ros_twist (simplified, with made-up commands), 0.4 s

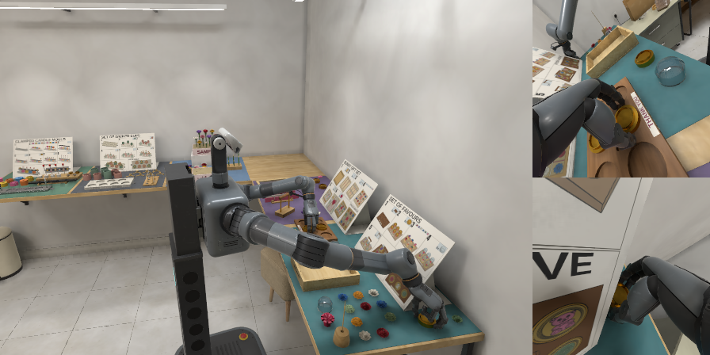R 609 -580 20, -1 -1 -100, 49 -87 1, 49, tips 17 14 123, 27 80 125, 6 79 124, -13 41 59. L 515 119 30, 0 0 -100, 16 99 0, 62, tips 17 -7 124, 27 -86 125, 6 -86 125, -13 -40 66. Base. Camera -200 -1238 871, 32 88 -35, 94 -34 -1

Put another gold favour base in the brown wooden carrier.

right_twist: {linear: {x: 0.001, y: 0.003, z: 0.002}, angular: {x: 0.00, y: 0.00, z: 0.00}}
right_gripper: {position: 0.034}
right_thumb: {thumb_x: 0.000, thumb_y: 0.000, thumb_z: 0.000}
right_index: {index_x: 0.000, index_y: 0.000, index_z: 0.000}
right_middle: {middle_x: 0.000, middle_y: 0.000, middle_z: 0.000}
right_ring: {ring_x: 0.000, ring_y: 0.002, ring_z: -0.002}
left_twist: {linear: {x: 0.000, y: 0.000, z: 0.000}, angular: {x: 0.00, y: 0.00, z: 0.00}}
left_gripper: {position: 0.063}
left_thumb: {thumb_x: 0.000, thumb_y: 0.000, thumb_z: 0.000}
left_index: {index_x: 0.000, index_y: 0.000, index_z: 0.000}
left_middle: {middle_x: 0.000, middle_y: 0.000, middle_z: 0.000}
left_ring: {ring_x: 0.000, ring_y: 0.000, ring_z: 0.000}
cmd_vel: {linear: {x: 0.000, y: 0.000}, angular: {z: 0.000}}
